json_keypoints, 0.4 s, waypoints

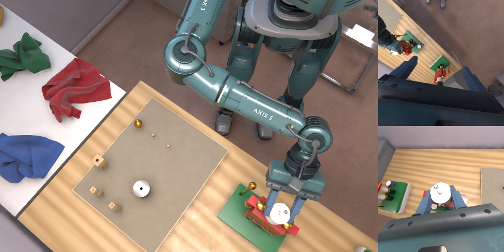R 619 -66 1047, 69 -13 -71, -18 -98 0, 42. L 513 205 1315, 0 0 -100, 0 100 0, 110. Base. Camera 686 -264 1767, -34 -4 -94, -11 99 0
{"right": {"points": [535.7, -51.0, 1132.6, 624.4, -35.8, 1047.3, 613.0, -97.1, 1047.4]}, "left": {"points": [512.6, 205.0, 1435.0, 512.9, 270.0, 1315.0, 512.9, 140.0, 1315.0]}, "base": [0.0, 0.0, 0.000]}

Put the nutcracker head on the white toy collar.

{"right": {"points": [536.2, -51.1, 1121.4, 625.9, -30.9, 1036.2, 612.7, -102.0, 1036.2]}, "left": {"points": [512.4, 204.9, 1435.1, 512.6, 269.9, 1315.1, 512.6, 139.9, 1315.1]}, "base": [-0.1, 0.0, 0.000]}
